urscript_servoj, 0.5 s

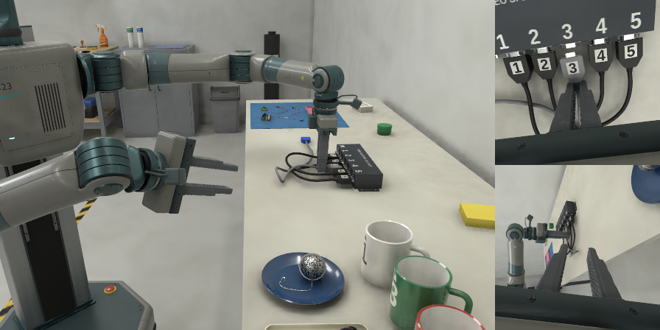R joints 70 12 -53 69 -73 62 40, 724 141 165, -1 93 -38, 1 -38 -93, 34. L joints 88 64 -87 71 -91 90 53, 627 599 23, -1 -1 -100, 71 -71 0, 8. Torso joints 626. Camera 1267 -337 484, -66 65 -37, 71 71 -2
servoj([1.2180, 0.2132, -0.9260, 1.2108, -1.2731, 1.0848, 0.6978]) # right
rq_move(188) # right
servoj([1.5299, 1.1171, -1.5225, 1.2458, -1.5825, 1.5793, 0.9165]) # left
rq_move(239) # left
set_torso([0.626])

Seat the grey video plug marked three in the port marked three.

servoj([1.2180, 0.2124, -0.9260, 1.2091, -1.2730, 1.0852, 0.6971]) # right
servoj([1.5309, 1.1134, -1.5233, 1.2360, -1.5991, 1.5714, 0.8580]) # left
rq_move(255) # left
